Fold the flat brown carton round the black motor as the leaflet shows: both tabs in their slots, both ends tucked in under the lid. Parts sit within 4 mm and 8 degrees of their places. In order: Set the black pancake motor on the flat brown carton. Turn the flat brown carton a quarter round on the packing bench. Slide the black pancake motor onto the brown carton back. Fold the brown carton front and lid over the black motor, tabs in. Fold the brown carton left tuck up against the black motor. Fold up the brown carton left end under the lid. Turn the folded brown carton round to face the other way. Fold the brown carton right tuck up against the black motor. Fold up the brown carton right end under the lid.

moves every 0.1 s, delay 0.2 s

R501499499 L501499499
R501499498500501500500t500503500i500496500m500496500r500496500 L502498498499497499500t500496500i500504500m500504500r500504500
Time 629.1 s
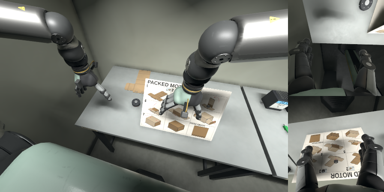C552 R535604311500600501404499529126t500425645i523574647m500574647r477574647e598508279 L438611339500600500596500472126t500576645i523426647m500426647r477426647e385508297

R500499498501502500500t500507500i500493500m500493500r500493500 L505496496497492498500t500492500i500508500m500508500r500508500
R501499499502505499500t500510500i500490500m500490500r500490500 L509493494493484497500t500490500i500510500m500510500r500510500
R502499500502508499500t500511500i500490500m500490500r500490500 L513491493489475495500t500489500i500510500m500510500r500510500
R502499501502510499500t500509500i500491500m500491500r500491500 L516489492485467494500t500491500i500510500m500510500r500510500
R502500501503512498500t500507499i500496499m500496499r500496499 L519486491481461493500t500492500i500511500m500511500r500511500
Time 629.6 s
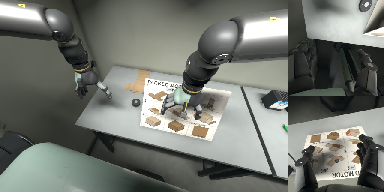C552 R535604311501600502406500534115t500432646i523565647m500565647r477565647e598508279 L441609338504600493599495490115t500567645i523435647m500435647r477435647e385508298

R502499501503513498500t500503500i500501500m500501500r500501500 L520485491478458493500t500494500i500511500m500511500r500511500
R501499500503513498500t500503501i500497500m500497500r500497500 L520486492476458493500t500494500i500511500m500511500r500511500
R502499500503512498500t500496500i500498500m500498500r500498500e492493500 L519486492474459493500t500494500i500511500m500511500r500511500e485528502
R502499501503512498500t500500499e489487497 L519485492472460493500t500493499i500511500m500511500r500511500
R502498501503512498500t500504500i500498500m500498500r500498500 L518485493469462493500t500492499i500510500m500510500r500510500
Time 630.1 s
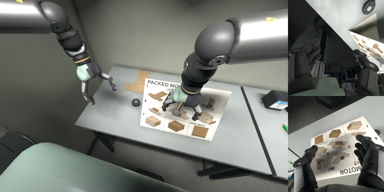C552 R536604313505600506416500555101t500440646i523559647m500559647r477559647e596508280 L452602333532589468578495563089t500557646i523451647m500451647r477451647e382514299

R502499500503511498500t500516501i500493501m500493501r500493501 L518484494467463493500t500491500i500505500m500505500r500505500
R502499500502508499500t500501500i500500499m500500499r500500499 L517483495466465493500t500490500i500504500m500504500r500504500
R502500499502505499500t500498499i500502500m500502500r500502500e495497501 L516483494464467493500t500490500
R501499499501503499500 L515482494462469492500t500498500i500503500m500503500r500503500
L513481493460471492500t500489499i500508499m500508499r500508499
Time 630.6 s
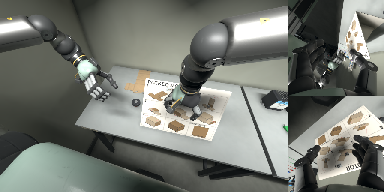C552 R537604314509599509428500570091t500446646i523554647m500554647r477554647e593504279 L462593331568560458523537590068t500546645i523461647m500461647r477461647e371533295

R501499498 L511481493459473492500t500499500i500500499m500500499r500500499
L511481493458475490500t500498500i500499500m500499500r500499500
L510482494457478488500t500499500
L508483494456482486500t500499500
L508483496456485483500i500499500m500499500r500499500
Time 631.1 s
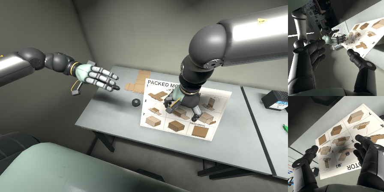C552 R537604314510599510429500571099t500441645i523558647m500558647r477558647e592503279 L469583328594518470497590543059t500540645i523464646m500464646r477464646e361557279

L508484497456488481500
L508485499457493478500
L509486500458497475500
L510487501458502473500
L510488502460505471500
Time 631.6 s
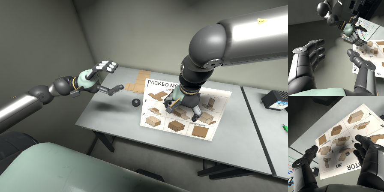C552 R537604314510599510429500571099t500441645i523558647m500558647r477558647e592503279 L473574328595470496527590466060t500540645i523462647m500462647r477462647e363584260

L510490504462508470500
L511491505464511468500
L511492505466513467500
L509492506468514466500
L507493506472513468500
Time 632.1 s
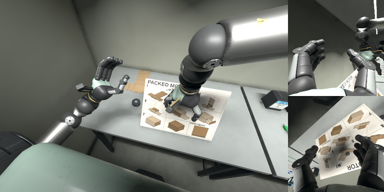C552 R537604314510599510429500571099t500441645i523558647m500558647r477558647e592503279 L478567332567429523550520416060t500540645i523462647m500462647r477462647e387618245

L506494506476512471500
L504495504482510477500
L502497502489507485500
L501498501494503492500
L500499500498501497500
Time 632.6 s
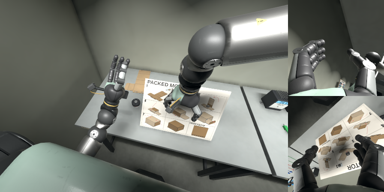C551 R537604314510599510429500571099t500441645i523558647m500558647r477558647e591503280 L480564336534418546524460412060t500540645i523462647m500462647r477462647e418634232

hold
L500499499500500500500
hold
hold
hold
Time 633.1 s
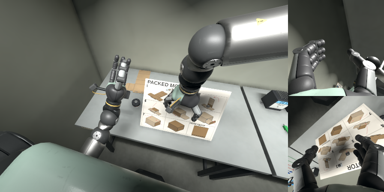C552 R537604314510599510429500571099t500441645i523558647m500558647r477558647e591503280 L481564336530418549520456413060t500540645i523462647m500462647r477462647e423634230

hold
R500499498 L500499497
hold
L500499498
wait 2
B500501500
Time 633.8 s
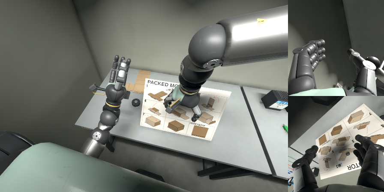C551 R537604314510599510429500571099t500441645i523558647m500558647r477558647e591503280 L481563336530418549520456413060t500540645i523462647m500462647r477462647e423634230

B502507503
B506519507
B510531512
B513542516
B515551520
B516557522
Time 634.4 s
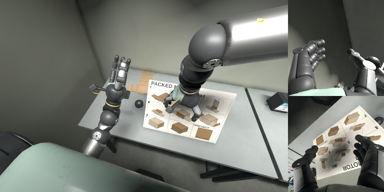C551 R536604315509599510429499571099t500441645i523558647m500558647r477558647e589503281 L480563336531418548521456413060t500540645i523462647m500462647r477462647e420634231

B517560523
B517561523
B517559522
B515554521
B513546518
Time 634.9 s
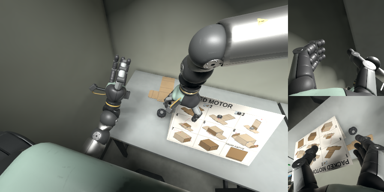C552 R537604314510599510429500571099t500441645i523558647m500558647r477558647e592503279 L481563336530418549520456413060t500540645i523462647m500462647r477462647e423634229

B510535514
B508525510
B504512505
hold
hold
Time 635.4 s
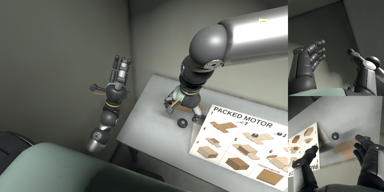C552 R538604313510599509429501571099t500441645i523558647m500558647r477558647e594503278 L481564335530418549520456413060t500540645i523462647m500462647r477462647e424634229

hold
hold
hold
hold
hold
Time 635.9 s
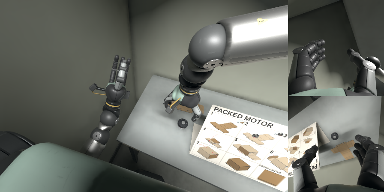C551 R537604314510599510429500571099t500441645i523558647m500558647r477558647e591503280 L481563336531418549521456413060t500540645i523462647m500462647r477462647e422634230

hold
hold
R503507502
R506517507
R511530513
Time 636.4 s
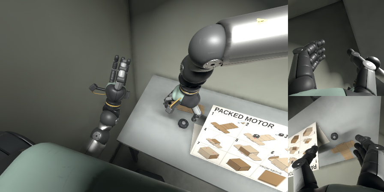C551 R537604314510599510429500571099t500441645i523558647m500558647r477558647e591503280 L481563336531418549520456413060t500540645i523462647m500462647r477462647e423634230

R515541518
R519550522e504531516
R521554523e504533515
R520554519e505535514
R519551513e506534511
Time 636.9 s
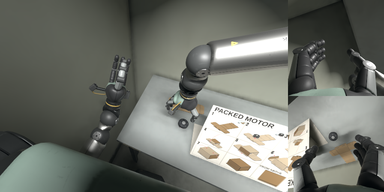C552 R543622322510599509429501571099t500441645i523558647m500558647r477558647e593515286 L481564336531418549520456413060t500540645i523462647m500462647r477462647e423634230

R517547507e507533508
R515541502e512537504
R510529500e512530501
R507519499
R503508499501499500500
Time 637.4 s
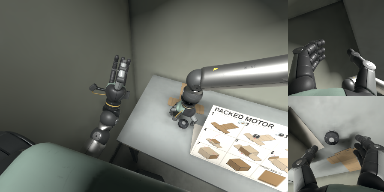C552 R553649329510599509429501571099t500441645i523558647m500558647r477558647e596534291 L481564336531418549520456413060t500540645i523462647m500462647r477462647e423634229

hold
hold
hold
hold
hold
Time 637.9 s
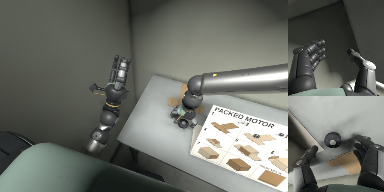C552 R555654329510599510429500570099t500441645i523558647m500558647r477558647e598539292 L481563336531418549520456413060t500540645i523462647m500462647r477462647e423634229

R502502498500501500500t500505500i500497500m500497500r500497500
R504506498t500506500i500494500m500494500r500494500
R506512498t500507500i500491500m500491500r500491500e506515499
R506516498500501500500t500508500i500496500m500496500r500496500e509523498
R504518497i500496500m500496500r500496500
R503517498t500501500i500496500m500496500r500496500
R501513498t500499500
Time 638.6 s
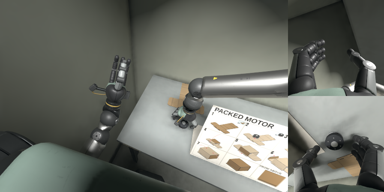C552 R557659329510599509430500571086t500447645i523551647m500551647r477551647e601545291 L481564336531418549520456413060t500540645i523462647m500462647r477462647e423634229

R500508499t500501500i500497500m500497500r500497500
Rt500501500i500501500m500501500r500501500
Rt500507500i500496500m500496500r500496500
Rt500501500i500499500m500499500r500499500
Rt500502500
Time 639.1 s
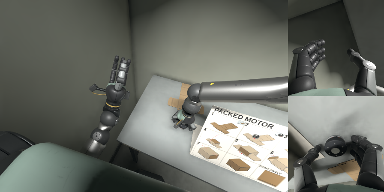C552 R558666328510599509430501572080t500449645i523547647m500547647r477547647e601550291 L481564336531418549520456413060t500540645i523462647m500462647r477462647e423634229

Rt500510500i500495500m500495500r500495500
Rt500501500i500501500m500501500r500501500
Rt500499500i500501500m500501500r500501500
R499499499
hold
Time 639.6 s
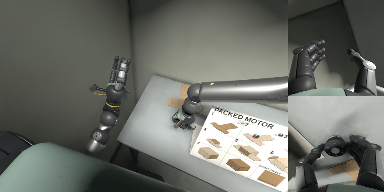C552 R558666328510599509430500572071t500456645i523544647m500544647r477544647e601550291 L481564336531418549520456413060t500540645i523462647m500462647r477462647e422634229

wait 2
R500499499500499500500t500501500i500499500m500499500r500499500
Rt500505500i500495500m500495500r500495500
R500499499501499500500t500508500i500492500m500492500r500492500
R500500499t500511500i500489500m500489500r500489500
Rt500511500i500488500m500488500r500488500
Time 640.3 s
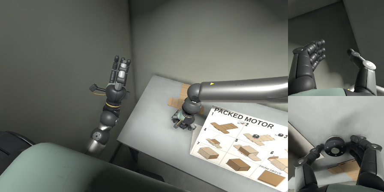C552 R558666328510599509429500571074t500453645i523545647m500545647r477545647e600550291 L481564336531418549520456413060t500540645i523462647m500462647r477462647e422634229

Rt500511500i500489500m500489500r500489500
R500499500t500502500i500500499m500500499r500500499
Rt500512498i500498499m500495499r500498499
Rt500522494i500494498m500489497r500494498
Rt500526492i500490498m500484497r500490498
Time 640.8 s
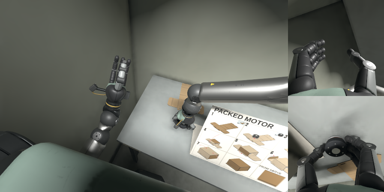C551 R558666328510599510429500571056t500462645i523531647m500536647r477531647e601550291 L481564336531418549520456413060t500540645i523462647m500462647r477462647e422634229

Rm500482497r500490498
Rt500527492i500488498m500475495r500484497
Rt500526492
R500498499i500489498
R499494499
R497489501
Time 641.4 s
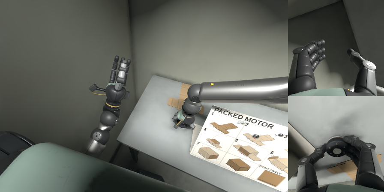C552 R558666329510599510429500571053t500467644i523527646m500537647r477531646e601550291 L481564336531418549520456413060t500540645i523462647m500462647r477462647e422634229

R496482505500497500500
R498478510499493500500
R504481521500484500500i500495499m500477495r500483496e497484500
R511488533500475500500e498490500
R518494543500467500500i500499500r500481495e502503499
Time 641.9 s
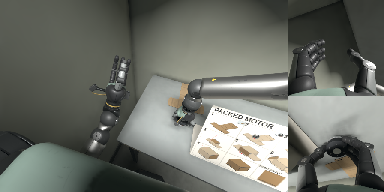C552 R557659331510599510426500567051t500467644i523523645m500536647r477532647e600546291 L481564336531418549520456413060t500540645i523462647m500462647r477462647e422634229

R522498548500462500500e499504501
R523500547500461500500
R521498545500464500500e489508507
R515498534501473500500e491511506
R510499522501481500500e492509505
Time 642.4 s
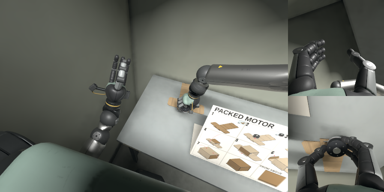C552 R566656354502599513401500512051t500467644i523521645m500536647r477533647e598544292 L481563336531418549520456413060t500540645i523462647m500462647r477462647e422634229

R505501509501490500500e496511502
R502503502
hold
hold
hold
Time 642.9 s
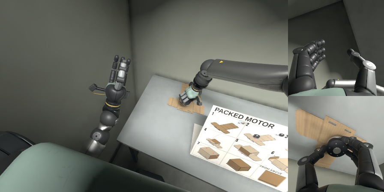C552 R571657365497599514402500482051t500467644i523521645m500536647r477533647e596549293 L481563335531418549520456413060t500540645i523462647m500462647r477462647e422634229

R501502498i500501500
R502506496
R504510495
R504511496500499500500
R502509497
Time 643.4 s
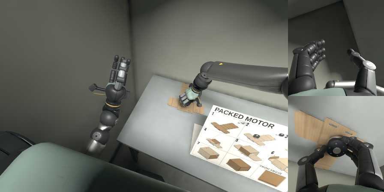C552 R572659364498599514402500482051t500467644i523522645m500536647r477533647e597550293 L481563336531418549520456413060t500540645i523462647m500462647r477462647e422634229

R500506498
R500504498
R500504498
hold
hold
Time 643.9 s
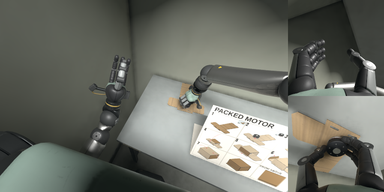C552 R573663364497599514402500481051t500467644i523523645m500535646r477533647e597553294 L481563336530418549520456413060t500540645i523462647m500462647r477462647e423634229

R500502499t500514497m500489499r500490498
R499500499t500499500m500499500r500499500
R499499499i500501500m500501500r500501500
hold
R500496499t500500499i500502500m500501500r500501500
R500491499t500499500i500502500r500501500
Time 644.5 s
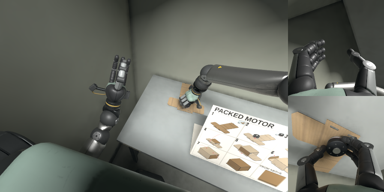C552 R573663364497599514402500481054t500465645i523523645m500537647r477534647e597553294 L481563336531418549520456413060t500540645i523462647m500462647r477462647e422634229

R502485499500497500500t500496500i500506500m500505500r500505500
R506483497499492499500t500492501i500514501m500509500r500508500
R514487494498481498500t500489501i500519502m500511500r500510500e504493497
R522491493497470497500t500488500i500519501m500511500r500511500e508498496
R529496490495461497500t500487500i500516501m500511500r500511500e506501497
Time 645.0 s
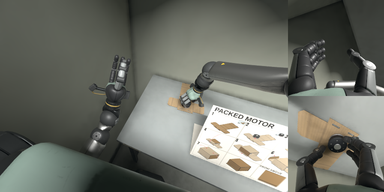C552 R574658364497599513403501476062t500462645i523529645m500541647r477538647e598549293 L481563336530418549520456413060t500540645i523462647m500462647r477462647e422634229

R531499489495456496500i500511500r500509500e504503498
R530502490495457496500i500507500m500504500e501507500
R527505490495462497500m500500499e500510502
R519511492497472497500m500498500e498512502
R511515496499483498500e496515502 Le501500502
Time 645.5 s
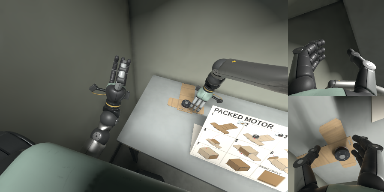C552 R588657359498600504441502419090t500447645i523551647m500555647r477552647e601550291 L481564336531418549520456413060t500540645i523462647m500462647r477462647e422634229

R504516497499492499500e494516503
R501512498e495513502
R499506500e496509502
R499506499
hold
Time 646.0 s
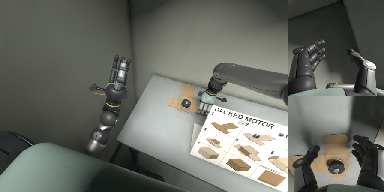C552 R594664357500600500467500406089t500446645i523552647m500553647r477553647e600556291 L481563336531418549520456413060t500540645i523462647m500462647r477462647e422634229

hold
hold
R499502499t500504500i500497500m500497500r500498500
R499505498t500507500i500493500m500493500r500494500
R499507498t500510500i500490500m500490500r500491500
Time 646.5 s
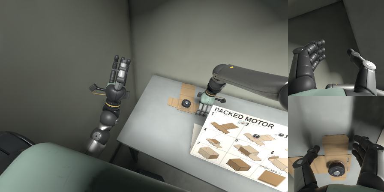C552 R594665357500600500467500406089t500446645i523552647m500553647r477553647e600558291 L481564336531418549520456413060t500540645i523462647m500462647r477462647e422634229

R500506499t500510500i500489500m500489500r500489500
R500504499i500488500m500488500r500488500
Rt500506500i500488500m500488500r500488500
Rt500497500i500489500m500488500r500488500
Rt500494500i500495500m500501500r500488500
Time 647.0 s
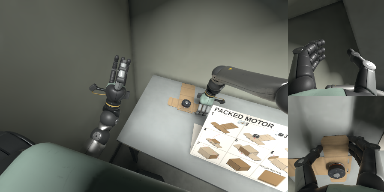C551 R594667357500600500467500406068t500455645i523539647m500540647r477544647e599559292 L481564336530418549520456413060t500540645i523462647m500462647r477462647e423634230

Ri500495500r500494500
Rt500504500i500499500m500499500r500499500
Rt500509500i500497500m500496500r500498500
hold
hold
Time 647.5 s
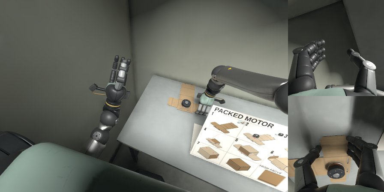C551 R594667357500600499467499406070t500451645i523535647m500539647r477538647e599559292 L481564336531418549520456413060t500540645i523462647m500462647r477462647e423634230

hold
Rt500507500i500495500m500495500r500496500
Rt500508499i500495499
hold
Rt500509499i500494499m500494499r500494499
Rt500509499i500493499m500493499
Rt500509499r500494499
Rt500509500i500493499m500493500r500494500
Rt500508500i500493499
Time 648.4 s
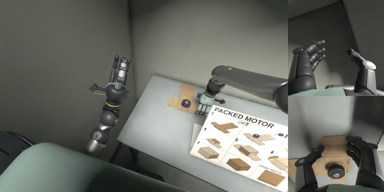C551 R594667357500600500467500406059t500459644i523534647m500536646r477537646e599559292 L481564336530418549520456413060t500540645i523462647m500462647r477462647e423634230

Rt500508500i500492499m500493500r500494500
Rt500509499
Rt500510499i500491499m500492499r500493500
hold
B494501505
B483504513
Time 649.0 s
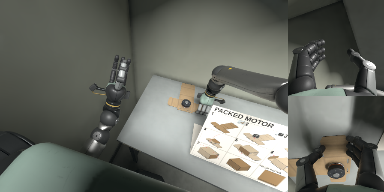C551 R594667357500600500467500406055t500462644i523534647m500535646r477535646e599559292 L481564336531418549520456413060t500540645i523462647m500462647r477462647e423634230

B470506524
B458508533
B449510539
B442511544
B438511548
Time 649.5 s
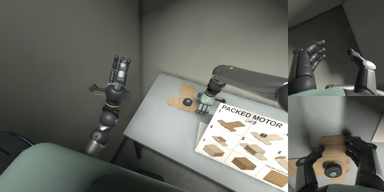C552 R594667357500600500467500406055t500460645i523532647m500533646r477532646e599558290 L480564335531418549520456413060t500540645i523462647m500462647r477462647e422634228

B437510549
B440510547
B446509543
B454508536
B464507528
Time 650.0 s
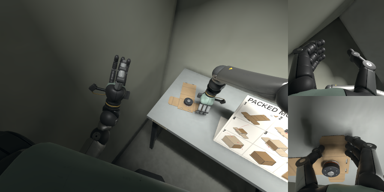C551 R595667357500600500466500406055t500459645i523532647m500532646r477532646e600559292 L481563336530418549520456413060t500540645i523462647m500462647r477462647e423634230

B476505519
B489503509
hold
hold
hold
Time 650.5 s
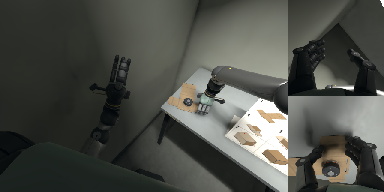C551 R595667358500600500467500406055t500459645i523532647m500532646r477532646e600560294 L481563336530418549520456413060t500540645i523462647m500462647r477462647e424635231

hold
hold
hold
hold
R501500499500498500500 L503505499498500501500
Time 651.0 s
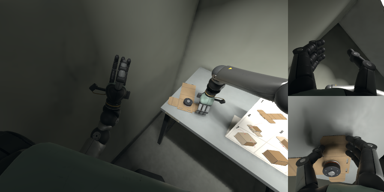C551 R594667357500600500467499406055t500461645i523534647m500534646r477534646e599559292 L481564336530418549520456413060t500540645i523462647m500462647r477462647e423634230

R501501498500494500500 L506513499496499503500
R501502496500490500500 L509522498494499505500
R501502493500485500500 L512531498491499507500
R501502492500479500500e504501498 L517541500488499508500
R501502491500475500500e505500497 L520548502486499508500
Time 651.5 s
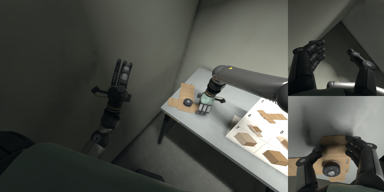C552 R594667357499600499474499403055t500461645i523533647m500534646r477533646e599558292 L483569336533422553523452415060t500540645i523462647m500462647r477462647e421633226

R499503490500472500500e505498497 L522552504485499507500
R497503490500471500500e505500497 L522552505485499506500
R494502489500470500500e505499497 L522550505485501505500
R492503488500470500500e506501497 L522550505485502504500
R490502488500471500500e506501496 L522551505484503503500
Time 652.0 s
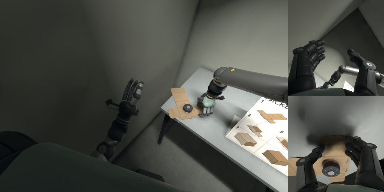C551 R594667354500600500519500402055t500460645i523532647m500533646r477532646e603557290 L494596338541443571532436430060t500540645i523462647m500462647r477462647e423631219

R488502487499473500500 L522551505482504502500
R489502488500476500500 L522551505481505501500
R490502490500480500500 L521551505481507501500
R492502492499486500500 L521550505480510500500
R494502494499491500500 L519549504479511498500
